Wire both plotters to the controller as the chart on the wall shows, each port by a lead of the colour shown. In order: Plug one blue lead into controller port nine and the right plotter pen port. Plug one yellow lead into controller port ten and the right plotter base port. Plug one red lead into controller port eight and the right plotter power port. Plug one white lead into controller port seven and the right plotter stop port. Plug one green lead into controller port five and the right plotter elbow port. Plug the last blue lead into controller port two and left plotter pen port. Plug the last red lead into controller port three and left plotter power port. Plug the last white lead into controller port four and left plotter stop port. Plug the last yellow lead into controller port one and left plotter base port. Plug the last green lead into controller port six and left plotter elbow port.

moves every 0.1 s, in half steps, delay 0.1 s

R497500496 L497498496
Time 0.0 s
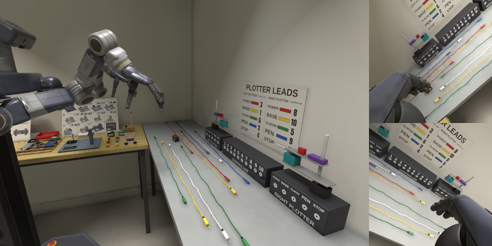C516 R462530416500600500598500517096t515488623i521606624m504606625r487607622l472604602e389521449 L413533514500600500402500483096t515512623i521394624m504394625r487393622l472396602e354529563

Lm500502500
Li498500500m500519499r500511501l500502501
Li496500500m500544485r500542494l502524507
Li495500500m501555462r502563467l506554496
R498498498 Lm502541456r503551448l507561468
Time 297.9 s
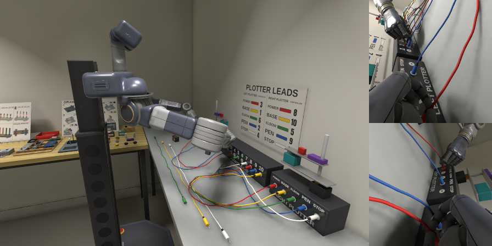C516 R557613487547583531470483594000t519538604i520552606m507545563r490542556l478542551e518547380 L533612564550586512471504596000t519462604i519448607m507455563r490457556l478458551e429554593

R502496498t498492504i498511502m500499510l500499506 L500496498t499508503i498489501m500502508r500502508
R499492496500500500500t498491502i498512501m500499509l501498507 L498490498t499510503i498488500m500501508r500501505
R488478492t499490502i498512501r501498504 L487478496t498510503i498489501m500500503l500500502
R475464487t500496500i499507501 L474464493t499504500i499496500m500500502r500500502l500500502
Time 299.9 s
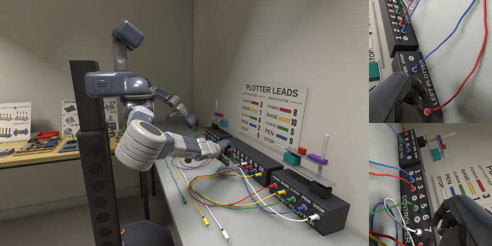C516 R550598440568572516520461590010t518529606i518565607m507543574r490540566l479539559e474541348 L513599557529579554433477570010t517471606i517435608m506456574r490460566l479461559e425525595

R505498440496534489500 L484506491497472507500
R504500436492534489500 L484506491495472507500
R506500436490534490500 L484508491493472505500
R506500438490534492500 L486508492494470503500e526512499
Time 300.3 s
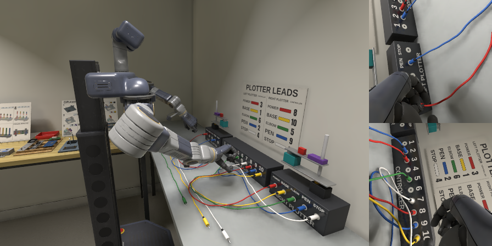C516 R552598425575566495539462584010t518529606i518565607m507543574r490540566l479539559e472533347 L510601555513582556421474555010t517471606i517435608m506456574r490460566l479461559e430529595

R504500438489534494500 L487508494494470501500
R504500438487534496500e513484502 L488510492494470499500
R505498440488532500500 L489510494495468497500
R507498442488534502500 L489508494497468496500
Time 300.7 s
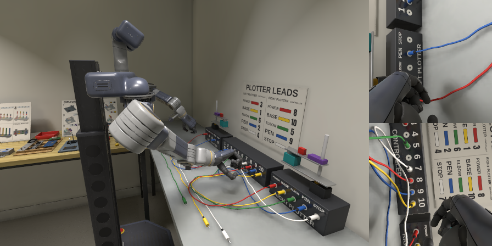C516 R553598410573561470558467574010t518529606i518565607m507543574r490540566l479539559e472530347 L507603554499585553410477536010t517471606i517435608m506456574r490460566l479461559e434533595

R507500440489534506500 L489508494499468494500
R506500438491532508500e520478508 L489508496500466490500
R506502438492532510500 L489508496504466489500
R506504438494532513500 L489508494508468488500
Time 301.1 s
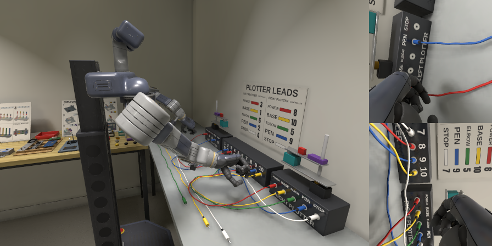C516 R555599395559562448577475559010t518529606i518565607m507543574r490540566l479539559e476527348 L504605553491585551402483512010t517471606i517435608m506456574r490460566l479461559e439540594

R507510440499530516500 L491508496510470488500e548522485
R507514442501526516500 L491508496512472487500e549522482
R504518446503522518500 L493508495516476487500
R505520450506520519500 L493508495518478488500
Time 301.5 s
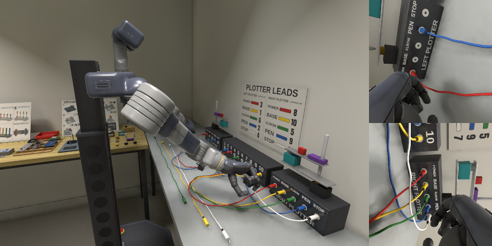C516 R556602381539567437590486541010t518529606i518565607m507543574r490540566l479539559e479521350 L502607552487582555401492488010t517471606i517435608m506456574r490460566l479461559e449546591

R504522458508516519500 L491506496518482488500
R504522467509512517500e510478508 L491504498516486489500
R501518473506510509500e509490506 L493504497511490494500
R500514480 L493504497504494499500
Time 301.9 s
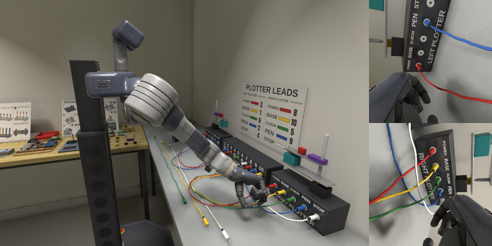C516 R556607372522575438595497530010t518529606i518565607m507543574r490540566l479539559e480517352 L501608551486576564403503475010t517471606i517435608m506456574r490460566l479461559e458552586

R498508488500502500500
L498500500500498500500
hold
hold
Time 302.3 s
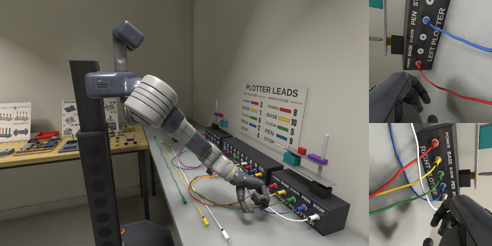C516 R556609370521575438596497528010t518529606i518565607m507543574r490540566l479539559e480517352 L501608551485575564404503473010t517471606i517435608m506456574r490460566l479461559e460554584

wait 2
R498498502 L496500503
R498496502
L498500502
hold
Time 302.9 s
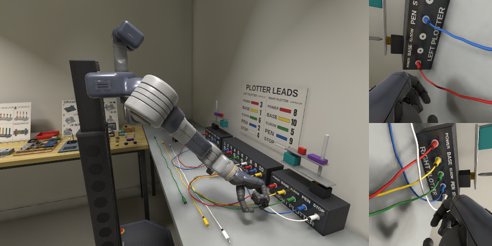C516 R556609371521575438596497528010t518529606i518565607m507543574r490540566l479539559e480517352 L501609551485575564404503473010t517471606i517435608m506456574r490460566l479461559e460554585

hold
hold
Re497510496
Re486526489
Re477534484
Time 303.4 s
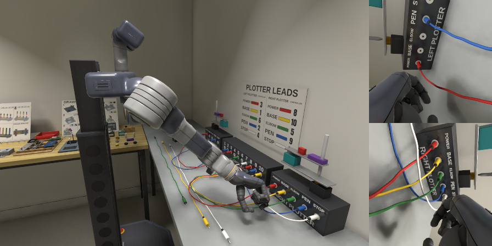C516 R556609371521575437596497528010t518529606i518565607m507543574r490540566l479539559e480518351 L501609551485575564404503473010t517471606i517435608m506456574r490460566l479461559e460554585

hold
Re495512497
R498498502
hold
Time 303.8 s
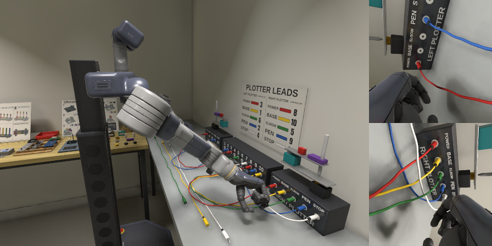C516 R556609371521575438596497528010t518529606i518565607m507543574r490540566l479539559e476523349 L501609551485575564404503473010t517471606i517435608m506456574r490460566l479461559e460554585

hold
B497500500
B485499500
B469498500
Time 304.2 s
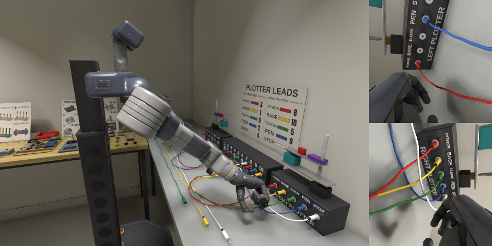C516 R556609371520575437596497528010t518529606i518565607m507543574r490540566l479539559e476523349 L500609551484575564404503473010t517471606i517435608m506456574r490460566l479461559e460554584

B457498500
B452498500
B453497501
B462498501
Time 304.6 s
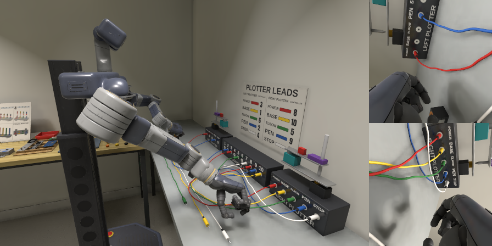C516 R536608363521575438596496528010t518529606i518565607m507543574r490540566l479539559e459523343 L481608544485575564404504473010t517471606i517435608m506456574r490460566l479461559e444554579

B477499500
hold
hold
hold
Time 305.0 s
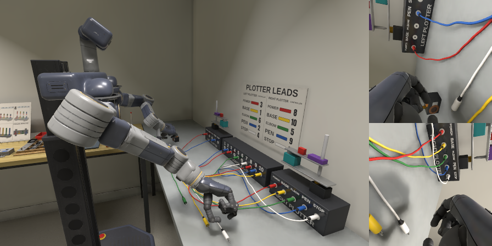C516 R529608361521575438596497528010t518529606i518565607m507543574r490540566l479539559e449523339 L473608541485575564404504473010t517471606i517435608m506456574r490460566l479461559e433554574

hold
hold
hold
hold
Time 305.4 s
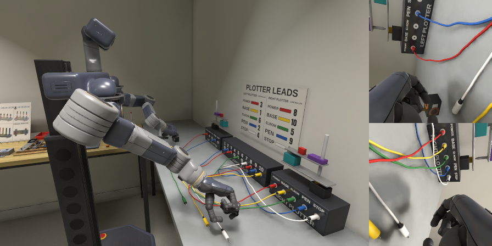C516 R530609361521575438596497528010t518529606i518565607m507543574r490540566l479539559e450523339 L474609542485575564404503473010t517471606i517435608m506456574r490460566l479461559e433554575

hold
hold
hold
R498516500 L498516500
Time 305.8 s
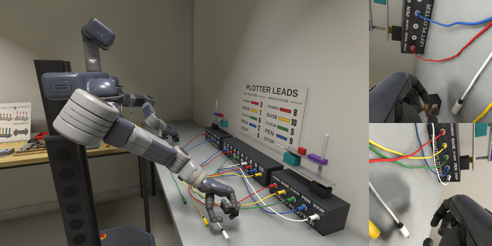C516 R530609361521575438596497528010t518529606i518565607m507543574r490540566l479539559e450523339 L474609542484575564404503473010t517471606i517435608m506456574r490460566l479461559e433554575

R498534502 L498536502500498500500
R500542502500498500500 L500544502500496500500
R500542502 L500540502500496498500
R498536502 L498536502
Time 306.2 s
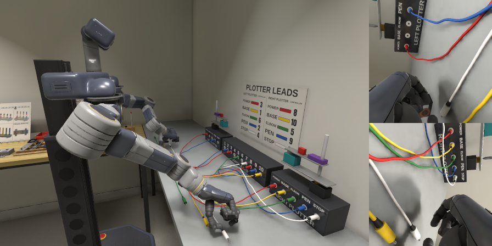C516 R530616361521575438596497529010t518529606i518565607m507543574r490540566l479539559e451530339 L474616542483575564404503471010t517471606i517435608m506456574r490460566l479461559e433557574

R496528501e504524499 L498530502500498500500
R496522501e504518499 L496522501
R498514502e504512499 L498516500
R500506500e502508502
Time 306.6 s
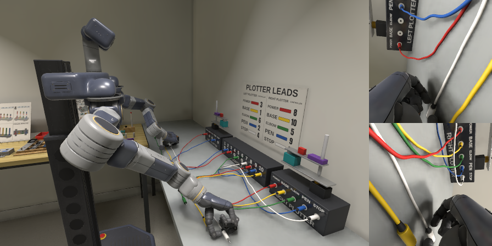C516 R530623361521575438596497529010t517529606i518565607m507543574r490540566l479539559e451536339 L474622542483575563405503470010t517471606i517435608m506456574r490460566l479461559e433561572

Re500506500 L498504500
Lt501500501
Rt501502499i500497499m500500499r500500499 Li500501500
R498502500t501506499i501494498m500500497r500500497l500501498 Lt501497501i500504500
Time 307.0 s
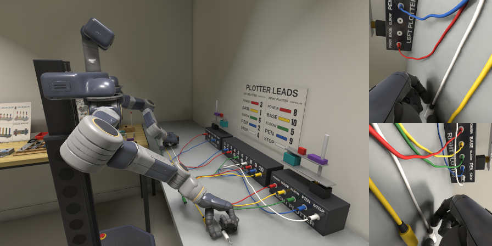C516 R530623361521575438596497529010t517529606i518565607m507543574r490540566l479539559e451537339 L474623542483575563405504470010t516470606i517435608m506456574r490460566l479461559e433561572

Rt502512496i502488495l501500497 Lt501496501i500505500
R498502500t503518492i503484491m500500497r500500497l501500497
Rt503517492i503486492m500500497r500500497l501501497 Lt501497500i500505500
Ri502485492m500500497r500500497l501500498 Li500505500
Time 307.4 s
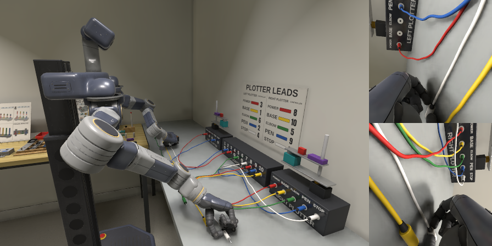C516 R530623361521575438596497529001t517535604i520559605m507543570r490540563l479539556e451537339 L474623542483575563405504470005t516467606i518438608m506456574r490460566l479461559e433561572

Rt502517491m500500497r500500497l500500498 Lt501498500i501505500
Rt503516490i502484491m500500497r500500497l500500498 Lt501498500i501505500
Rm500500497l500500498 Lt501498500i501505500
Rm500500497r500501497l500501498 Lt501502500i500501500
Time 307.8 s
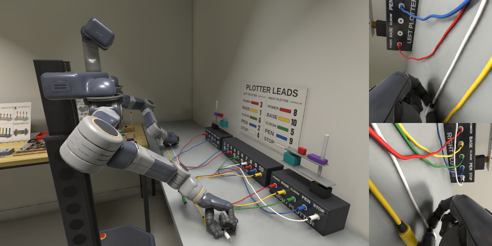C516 R530623361522575438596497529000t517537605i520559606m507543566r490540559l479539553e451537339 L474623542483575563405504470002t517465606i518441608m506456574r490460566l479461559e433561572

Lt501494497i501508496m500500498r500499498l500500499
Lt502486492i503514491m500500497r500500497l500500497
Rm500501499r499501499l500501499 Lt503480489i504519488m500500497r500500497l501500497
R496502501 Lm500500497r500500497
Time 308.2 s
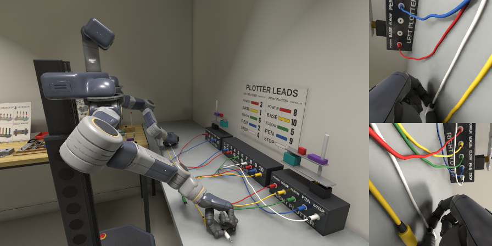C516 R530623361522575438596496529000t517536605i520559606m507543564r490541557l479540552e451537339 L474623542483575563405504470001t517465606i518442607m506456572r490460564l479461557e433561572

R494496501 L496498499m500500497r500500497l501499498
R492490500500498500500t503518489i502482489m500501499r500502499l500501500 L496490499t503481488m500500497r500500497l500500498
R485480497498500498500e493482497 L496482501i504519487m500500497r500500497l500500498e505486503
R479474496493500497500t502515491i501485491l500501499 L498476500t502484491i503516490m500500497r500500497l500500498
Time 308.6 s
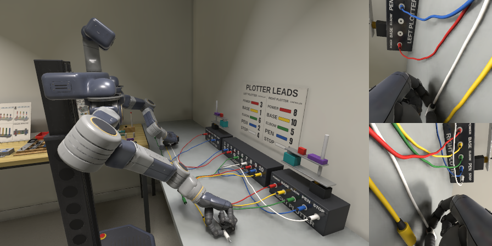C516 R529621361522575438595497529000t517536606i519559607m507545563r490542556l478542551e450536338 L474621542482575563405503470000t517465606i519442608m506456568r490460561l479461555e433561572

R473470499491500498500t502511494i502489494m500501499r500501499 L500470498t502489494i502512493m500500497l500499498
R469466500489500498500t501508496i501491496 L499468496t502491495i502509495m500500497r500499497l500499498
R469464500489500496500 L501466494m500500497l500499498
R470466502489500496500m500499500 L501464494t501491495m500499498
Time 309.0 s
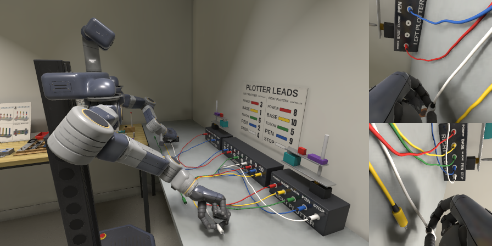C516 R524614361523570433595497530001t517536606i520558607m507546562r490544555l478542550e447532338 L474615541483575563405503470000t518465607i519442608m506456565r490460557l479460552e434558573

R474468501491502498500 L501468494
R478474502494502499500e498482502 L499474494m500499499r500498499l500499499
R488484502496500499500e502486502 L499484496
R496494501
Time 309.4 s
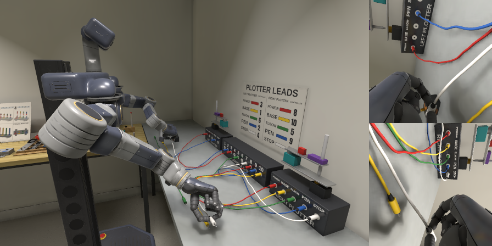C516 R519608361524566429596497529001t517536606i519558608m507545562r490544555l478542550e444528337 L475608540483575563405503470001t518464606i520442608m506455563r490458556l478459551e435556573

hold
hold
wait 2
R491496518498494498500 L504498499498506502500
R485494538496488499500 L514494497497514507500
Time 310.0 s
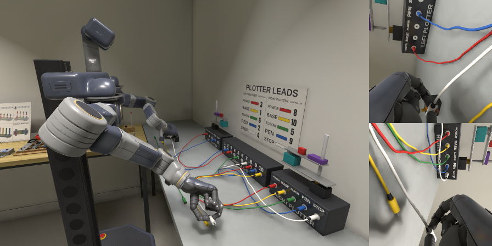C516 R519608361525566429595496530001t517536606i519558608m507545562r490544555l478542550e444527337 L475608540483575563405503470001t518464606i520442608m506455562r490457556l478458550e436556573

R481494557496484499500 L522492498496518509500
R479492569497480496500e519516502 L530494496495522507500
R481492579499476496500e523518504 L535496493497526507500
R482494585499474496500e530524506 L537496493497528507500e498468509
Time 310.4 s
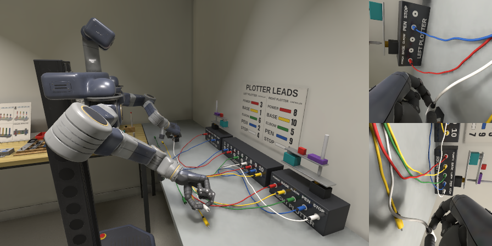C516 R515606374536563431590495543001t517536606i519558608m507545562r490544555l478542550e446530338 L481607539488576564401496485001t518464606i520442608m506455562r490457556l478458550e435552574

R485496589501470494500e534528510 L539496490495530507500t501490495i501510494r499499500
R491494591503468493500e537528511 L539494490495532507500t501488493i501512492
R495494591505468493500e537526513 L539496490495534507500t502486492i502514491
R499496588507468493500 L540496488495536507500t502484490i502516489
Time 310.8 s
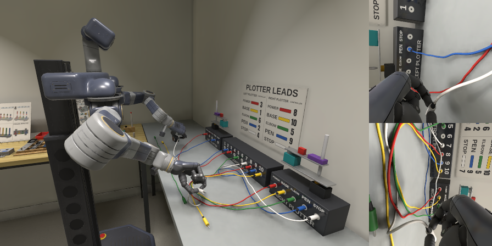C516 R513605392551562441579492560001t517536606i519558608m507545562r490544555l478542550e453536339 L490606537497577564401491506001t517464606i520442608m506455562r490457556l478458550e434546576

R505498587509466492500 L542496488495536505500t503482488i504517488
R513496587511464494500 L542496488495536505500t503480487i504519487
R523496585513466493500t502510494i501491494m500500501r500500501l500500501e536506515 L542498488495534505500
R531498586513466495500e539506521 L542496488494532503500
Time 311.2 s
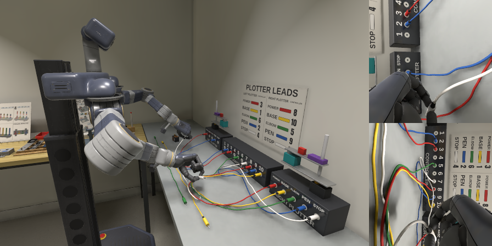C516 R516604415569562463558483580001t517536606i519558608m507545562r490544555l478542550e461541342 L501606533511579560408486536001t518465607i519442608m506455562r490457556l478458550e432541578

R535498587514466497500t502512493i502489493e539506523 L542496488494532503500
R539496584512468498500t502514492i503487492e541504524 L540498486494530503500
R542496581512470500500t502516490i503485490e542502526 L540498486494528503500
R546496579511470502500t503518489i504484489e543498530 L542496486496526501500
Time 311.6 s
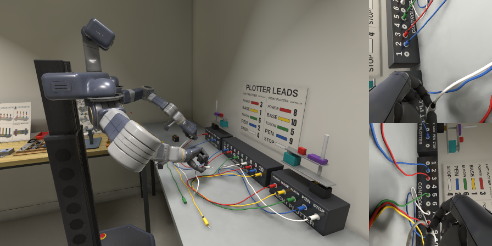C516 R525604436577563487536474589001t518536606i518558607m507545563r490544556l478542551e470542348 L512606530522582553420485557001t518465607i519443608m506455562r490457556l478458550e432537577

R548498576507468505500t503520487i504482488e543492532 L542496486496526499500
R550496576505466505500e544488536 L540498484496528499500
R551494574502466508500 L540498484498528498500
R553496571498468509500 L538498486497526496500
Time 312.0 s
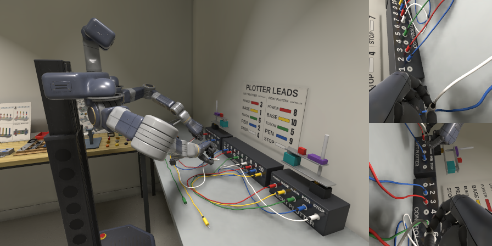C516 R536604454575566509514471595001t518536606i519558607m507545563r490544556l478542551e480540355 L522605526532583545433486573001t518465607i519443608m506455562r490457556l478458550e436534576

R551496563494468509500 L537498489497526494500
R546498556490468510500 L535498491497526494500e513492491
R540500547485470509500 L533502492496524493500
R532506541482472510500 L531508494498522490500
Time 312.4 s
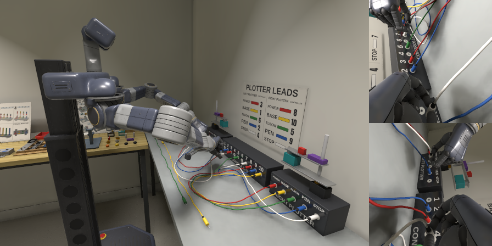C516 R545604467567571521495476597001t518536606i519558607m507545563r490544556l478542551e490536366 L530605524542583537447489584001t518465607i519443608m506455562r490457556l478458550e439533573

R529512533477476509500 L530514496498520490500
R525516526475480507500 L526516497496518489500t502482488i503517488
R520514519474484505500 L522516498496516489500t501486491i502513491m500500499r500500499
R517512513474486503500 L520514500498514488500t501490494i502510494l500499500
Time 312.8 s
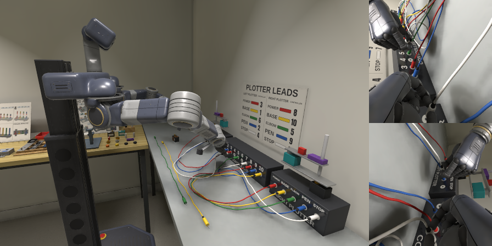C516 R553608475557580519476494597001t518536606i519558607m507545563r490544556l478542551e498528381 L538609523554580527461496592001t518465607i519442608m506455562r490457556l478458550e440540573

R516512509484490501500t502518488i504484489r500500499 L518512500498510492500t501491495i501509495
R511512506494494501500t501514491i503487492m500500499l501500499 L515512501500506498500
R505508503t500509495i502491495 L508508498500504500500m500500501l501500500
Rt501510495i502491496
